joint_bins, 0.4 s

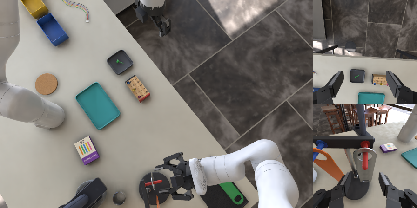R joints 15 39 2 114 -34 78 -17, 235 -118 157, -73 38 -57, 47 88 0, 60. L joints -30 47 -67 86 44 76 139, 546 286 194, 0 0 -100, 0 -100 0, 85. Camera 269 -46 929, 14 15 -98, 75 -66 0

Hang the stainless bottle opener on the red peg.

119 135 136 100 139 153 127 179 128 128 128 128 128 128 128 255
